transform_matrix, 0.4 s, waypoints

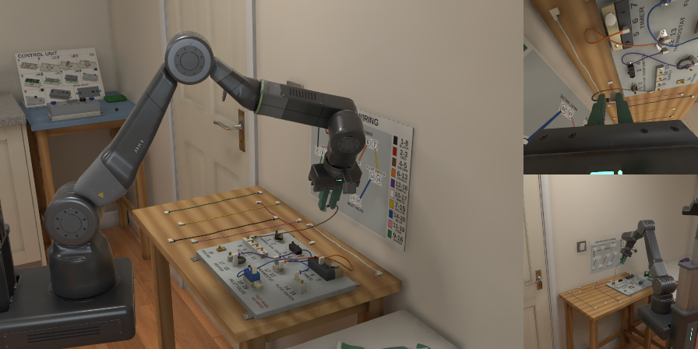R 646 -16 161, -3 44 -90, -100 -7 0, 17. Base. Camera 215 -1306 723, 19 92 -34, 98 -21 -1
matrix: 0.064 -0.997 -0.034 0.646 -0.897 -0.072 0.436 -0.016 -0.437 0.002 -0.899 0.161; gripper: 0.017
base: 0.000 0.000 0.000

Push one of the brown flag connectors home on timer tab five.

matrix: 0.202 -0.964 -0.175 0.613 -0.705 -0.267 0.657 -0.069 -0.680 -0.010 -0.733 0.096; gripper: 0.000
